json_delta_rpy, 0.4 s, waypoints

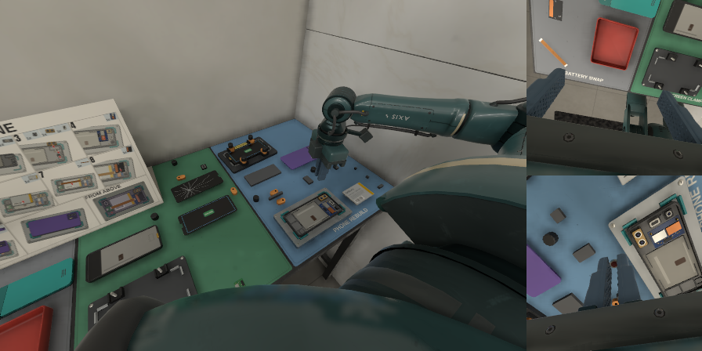R 360 -399 79, -1 0 -100, -95 32 1, 9. L 357 325 273, 0 0 -100, 0 -100 0, 110. Base. Head -32 45. Camera 100 -44 483, 60 -37 -71, -53 -85 0

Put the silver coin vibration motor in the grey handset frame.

{"right": {"position": {"x": -0.6, "y": 0.4, "z": 0.6}, "rotation": {"roll": -0.1, "pitch": -0.1, "yaw": 0.0}, "grip": 0.07}, "left": {"position": {"x": -1.3, "y": 1.2, "z": 0.5}, "rotation": {"roll": -0.1, "pitch": -0.1, "yaw": 0.0}}, "base": {"forward": -48.2, "left": 57.2, "turn_left": -0.1}, "head": {"pan": 0.2, "tilt": 0.0}}
